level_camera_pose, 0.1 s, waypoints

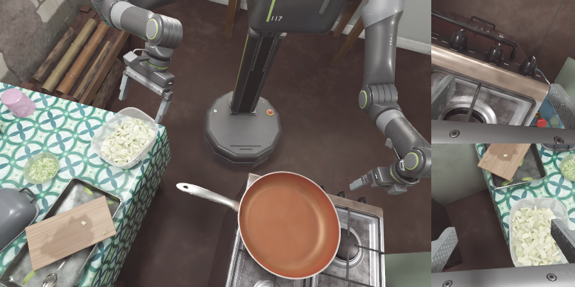R -155 606 391, -35 81 -47, -84 -5 54, 110. L 554 753 226, 0 100 0, 100 0 3, 110. Camera 875, 7 90 43, 100 -8 0
R461651348465581453416495554110 L639688307500600500600500503110

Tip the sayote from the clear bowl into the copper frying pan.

R459661350463584459418491556110
